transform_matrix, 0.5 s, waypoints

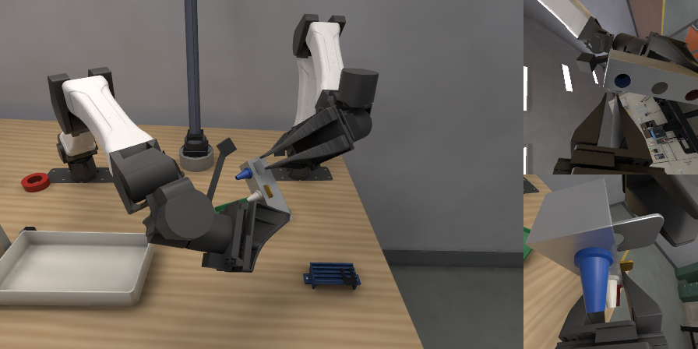R 434 169 185, -11 91 -40, 56 39 73, 32. L 411 150 284, 63 -77 10, 60 40 -69, 15. Camera 805 82 548, -80 12 -59, 10 99 6
right matrix: -0.818 0.565 -0.109 0.434 0.149 0.391 0.908 0.169 0.555 0.727 -0.404 0.185; gripper: 0.032
left matrix: -0.495 0.599 0.629 0.411 -0.494 0.401 -0.771 0.150 -0.714 -0.693 0.097 0.284; gripper: 0.015

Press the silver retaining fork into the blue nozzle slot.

right matrix: -0.819 0.564 -0.109 0.434 0.148 0.391 0.908 0.169 0.554 0.728 -0.404 0.188; gripper: 0.022
left matrix: -0.505 0.593 0.627 0.409 -0.491 0.400 -0.774 0.150 -0.710 -0.699 0.089 0.279; gripper: 0.000
